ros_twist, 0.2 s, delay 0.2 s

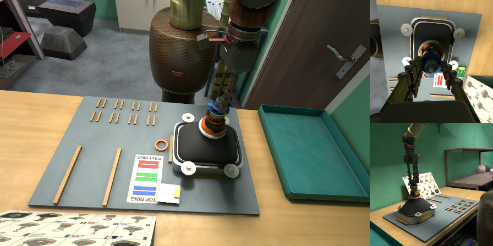R 620 178 1044, -1 0 -100, 97 25 -1, 42. Base. Camera 1040 96 1400, -66 -1 -75, -13 99 10

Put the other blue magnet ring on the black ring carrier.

twist: {linear: {x: 0.002, y: 0.001, z: -0.034}, angular: {x: 0.00, y: 0.00, z: 0.00}}
gripper: {position: 0.034}
cmd_vel: {linear: {x: 0.000, y: 0.000}, angular: {z: 0.00}}
